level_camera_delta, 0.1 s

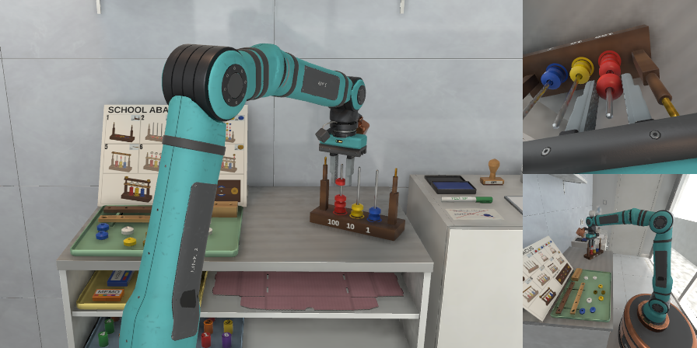R 205 477 1413, 0 100 0, -85 0 52, 28. Camera 599, 0 31 95, 100 0 0

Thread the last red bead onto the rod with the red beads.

R500510500500500500515
